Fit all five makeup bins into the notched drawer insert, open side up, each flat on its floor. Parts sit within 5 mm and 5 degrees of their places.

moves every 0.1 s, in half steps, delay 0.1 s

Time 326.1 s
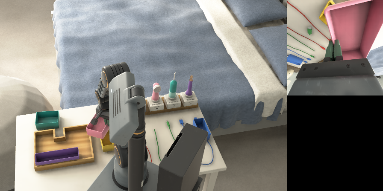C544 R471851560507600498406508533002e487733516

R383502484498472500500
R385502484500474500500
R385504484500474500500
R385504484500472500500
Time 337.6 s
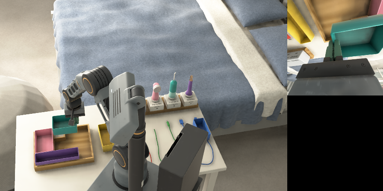C544 R433853563499600500402499480002e469741519

R504514448
R503518468
R501514486498500500500
hold
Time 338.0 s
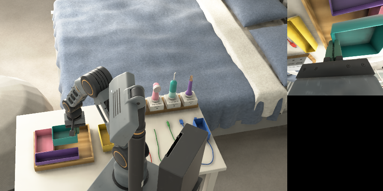C544 R434856551500600500402500479002e469739515

hold
hold
R500502500
R498506498
R498508496
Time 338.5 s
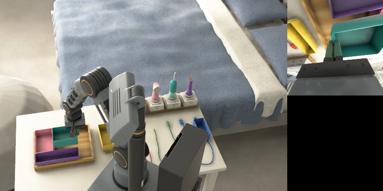C544 R434857550500600500402500479002e469739515

R500510498
R500510498
R500510500
R500510500
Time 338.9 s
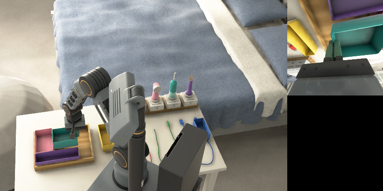C544 R434859550500600500402500479002e468740516

R500510498
R498510498
R498510496
R498510498
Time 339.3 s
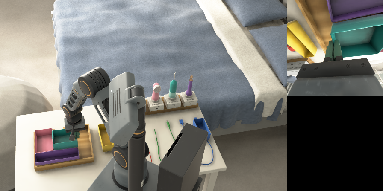C544 R434861549500600500402500479002e467741517

R500510498
R498510498
R498510498
R498510500
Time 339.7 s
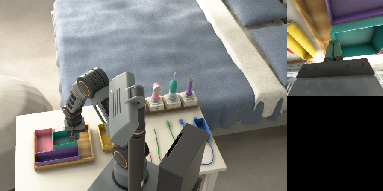C544 R434864549500600500402500479002e465742517

R500510500
R500510500
R500510500
R500510500
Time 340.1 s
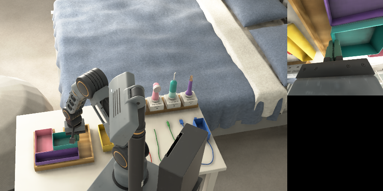C544 R433866549500600500402500479002e464744518

R500510500
R500510500
R500510500
R500510500
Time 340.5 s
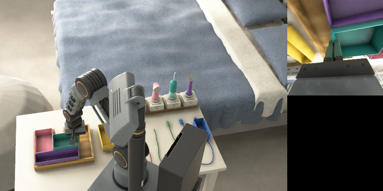C544 R433868549500600500402500479002e463745520

R500510500
R500510500
R500510500
R500510500
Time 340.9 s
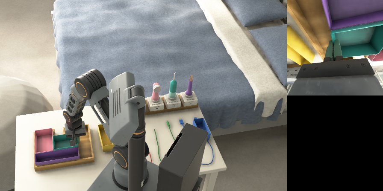C544 R433871549500600500402500479002e462747521

R500510500
R500508500
hold
R500500500
hold
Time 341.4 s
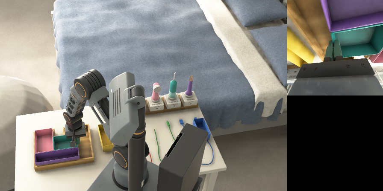C544 R433872549500600500402500479002e461748521

hold
hold
hold
hold
R500500500500500500514
R500500500500500500513
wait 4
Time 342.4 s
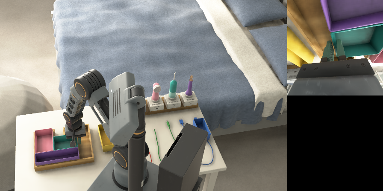C544 R433872549500600500402500479015e461748521

hold
hold
R500478500
R504456502
R527444508500506500500
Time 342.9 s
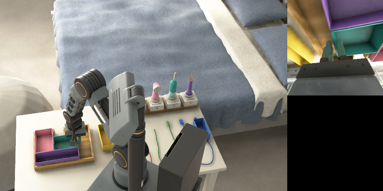C544 R433869549500600500402500479015e462747521

R555448515500516500517
R580464523500524500500
R598480526500528500500
R606492529500530500500
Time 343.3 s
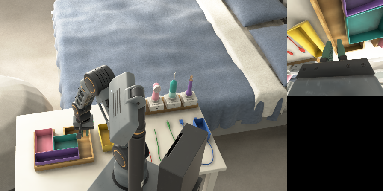C544 R449860553499600500400499494024e475738518

R610498531500532498500
R610500531500532498500
R608500529500530498500
R610500529500532498500
